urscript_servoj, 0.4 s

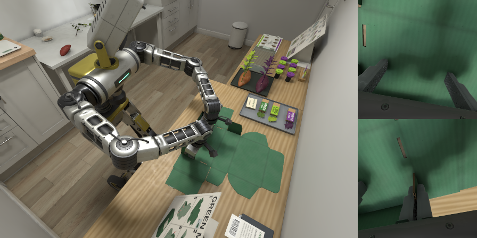R joints 89 21 -99 75 -80 86 -120, 481 -88 809, -17 1 -99, -11 -99 1, 2. L joints 79 17 -87 73 79 -86 50, 515 66 785, 2 0 -100, -10 -99 0, 100. Torso joints 315. Base. Camera 600 -515 1552, -26 61 -75, 92 40 1
servoj([1.5517, 0.3645, -1.7294, 1.3129, -1.4012, 1.4959, -2.0999]) # right
rq_move(249) # right
servoj([1.3753, 0.3042, -1.5184, 1.2768, 1.3829, -1.5029, 0.8709]) # left
rq_move(24) # left
set_torso([0.315])
set_base([0.000, 0.000, 0.0000])

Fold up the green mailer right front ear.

servoj([1.6031, 0.4353, -1.7562, 1.5449, -1.5292, 1.4092, -1.9262]) # right
rq_move(214) # right
servoj([1.3611, 0.2949, -1.5365, 1.2646, 1.3733, -1.4994, 0.8620]) # left
rq_move(23) # left
set_torso([0.314])
